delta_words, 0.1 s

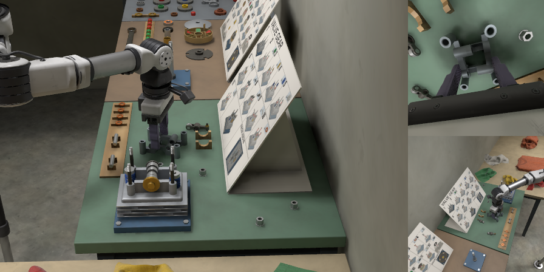R -119 859 1435, 0 100 0, -25 0 -97, 58. Base. Camera 890, -1 51 86, 100 1 0

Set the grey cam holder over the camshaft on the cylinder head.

R right 0 close 10 B500500500
